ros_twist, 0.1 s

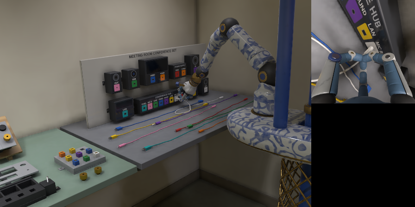R 698 -109 47, 67 1 -74, 40 -85 34, 0, tips 0 -9 133, 4 1 132, -7 4 134. Base. Camera -556 1263 526, 71 -65 -26, -69 -73 -5

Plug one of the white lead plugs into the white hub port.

twist: {linear: {x: 0.000, y: 0.000, z: 0.000}, angular: {x: 0.00, y: 0.00, z: 0.00}}
gripper: {position: 0.006}
thumb: {thumb_x: 0.000, thumb_y: -0.075, thumb_z: 0.029}
index: {index_x: 0.090, index_y: 0.042, index_z: 0.032}
middle: {middle_x: -0.097, middle_y: 0.062, middle_z: 0.039}
cmd_vel: {linear: {x: 0.000, y: 0.000}, angular: {z: 0.00}}
